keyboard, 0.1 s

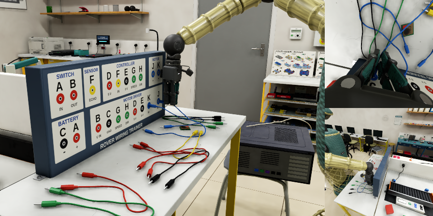R 39 293 1248, -4 100 1, -44 -1 -90, 8. Camera 1233, 0 25 97, 100 -1 0

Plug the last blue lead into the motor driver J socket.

> a3 r1 w1 x1
